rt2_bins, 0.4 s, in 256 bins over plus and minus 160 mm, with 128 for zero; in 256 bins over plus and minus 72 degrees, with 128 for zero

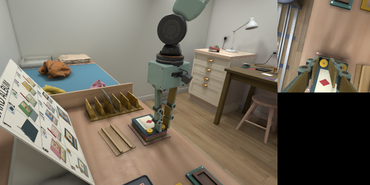R 585 -579 863, 0 0 -100, 99 11 0, 30. Base. Camera 927 -168 1218, -45 -80 -40, -88 48 3

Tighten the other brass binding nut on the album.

0 128 128 128 128 129 190 211 128 128 128
